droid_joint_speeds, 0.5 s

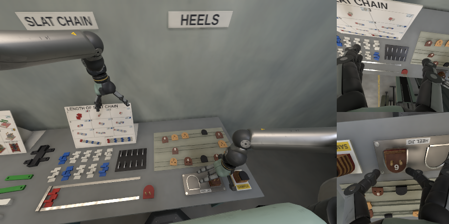R joints 83 70 -118 134 -65 -24 60, 299 -305 871, -1 1 -100, 4 100 1, 55, tips 0 -37 145, 23 102 130, 0 35 147, -23 101 131. L joints 121 21 -128 71 -75 36 -135, 640 221 1147, 0 0 -100, 0 -100 0, 126, tips 0 76 145, 23 -74 147, 0 -74 147, -23 -74 147. Torso joints 813. Base. Camera 137 -12 1544, 71 -10 -69, -14 -99 0

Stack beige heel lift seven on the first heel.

[0.23, 0.07, -0.01, -0.60, -0.09, 0.51, -0.58, 0.56, 0.000, 0.000, 0.000, 0.000, 0.001, -0.002, 0.000, 0.000, 0.000, 0.000, 0.002, -0.003, 0.00, 0.00, 0.00, 0.00, 0.00, 0.00, 0.00, 0.00, 0.000, 0.000, 0.000, 0.000, 0.000, 0.000, 0.000, 0.000, 0.000, 0.000, 0.000, 0.000, -0.001, 0.000, 0.000, 0.000]
